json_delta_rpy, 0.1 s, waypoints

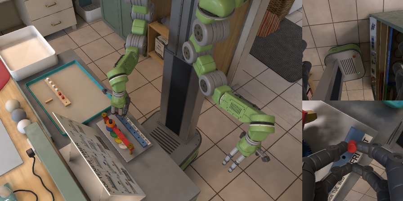R 395 -18 56, 0 0 -100, -94 -34 0, 8, tips 18 -13 146, 18 12 146, -18 4 146, -18 -7 146. L 246 555 125, 0 0 -100, 96 -29 0, 126, tips 18 74 147, 18 -74 147, -18 -74 147, -18 74 147. Base. Camera 905 618 1135, -48 -42 -77, -68 73 2

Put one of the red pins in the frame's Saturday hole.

{"right": {"position": {"x": 0.1, "y": 0.2, "z": -7.8}, "rotation": {"roll": -0.1, "pitch": 0.0, "yaw": -0.5}, "grip": 0.00, "thumb": {"thumb_x": 0.0, "thumb_y": 10.9, "thumb_z": -4.5}, "index": {"index_x": 0.0, "index_y": -16.0, "index_z": -6.7}, "middle": {"middle_x": 0.0, "middle_y": -14.8, "middle_z": -7.9}, "ring": {"ring_x": 0.0, "ring_y": 15.2, "ring_z": -7.1}}, "left": {"position": {"x": -0.2, "y": -0.5, "z": 0.3}, "rotation": {"roll": -0.3, "pitch": 0.1, "yaw": -0.1}}, "base": {"forward": 0.4, "left": -0.1, "turn_left": 0.0}}
